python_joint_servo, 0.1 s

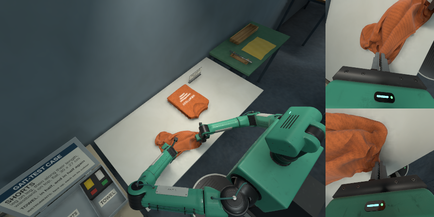R joints 26 28 -65 94 -145 83 83, 449 -123 840, 0 -1 -100, -45 -89 1, 3. L joints 78 43 -120 108 -143 36 13, 551 150 978, 38 -32 -87, -92 -20 -33, 4. Torso joints 879. Base. Camera 182 487 2240, 44 -36 -82, -68 -73 -4
right.servo_j([0.451, 0.483, -1.126, 1.637, -2.532, 1.441, 1.456])
right.gripper.move(0.003)
left.servo_j([1.365, 0.743, -2.100, 1.882, -2.488, 0.622, 0.232])
left.gripper.move(0.004)
torso.move(0.879)
base.move(0.000, 0.000, 0.000)

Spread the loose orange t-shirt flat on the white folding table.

right.servo_j([0.472, 0.502, -1.117, 1.697, -2.521, 1.489, 1.461])
right.gripper.move(0.005)
left.servo_j([1.388, 0.754, -2.096, 1.903, -2.461, 0.638, 0.225])
left.gripper.move(0.000)
